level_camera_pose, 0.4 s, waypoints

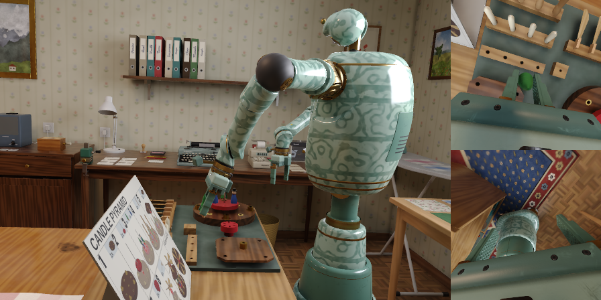R 277 398 1726, -1 100 0, 62 1 78, 110. L -48 354 1086, -37 93 -6, -15 0 99, 26. Base. Camera 483, 1 15 99, 100 -5 0
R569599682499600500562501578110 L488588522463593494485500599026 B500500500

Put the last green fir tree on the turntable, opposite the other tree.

L495589551465593513535500594000
